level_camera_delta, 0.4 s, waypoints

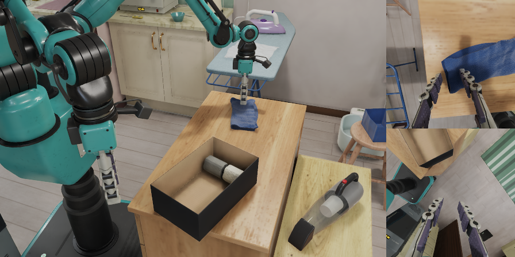R -170 458 477, 0 100 0, 22 0 -97, 39. L 173 686 1187, -2 100 -9, -18 -9 -98, 46. Camera 715, -2 57 82, 100 4 0

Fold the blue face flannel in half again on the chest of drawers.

R500500500 L499511500
